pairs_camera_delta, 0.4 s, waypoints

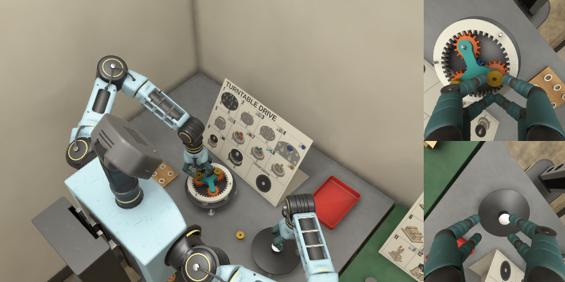R 240 307 1219, 4 61 79, -100 4 2, 46, tips 19 -31 131, 19 31 131, -19 31 131, -19 -31 131. L -46 108 1440, 9 64 77, -100 3 9, 20, tips 18 19 130, 19 -18 130, -19 -6 126, -19 6 126. Base. Camera 1310, -4 -61 -79

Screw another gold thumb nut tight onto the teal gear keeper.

R: position x=+0 y=+0 z=+0 rotation rx=+0.3 ry=+0.1 rz=-0.1 grip=-1 index index_x=+0 index_y=+0 index_z=+0 middle middle_x=+0 middle_y=+0 middle_z=+0 ring ring_x=+0 ring_y=+0 ring_z=+0 | L: position x=+16 y=+7 z=-5 rotation rx=+2.4 ry=+36.1 rz=+46.1 grip=-14 thumb thumb_x=+1 thumb_y=-13 thumb_z=-4 index index_x=+1 index_y=+21 index_z=-10 middle middle_x=+0 middle_y=+7 middle_z=-3 ring ring_x=+0 ring_y=-7 ring_z=-4 | base forward=+0 left=+0 turn_left=+0.0
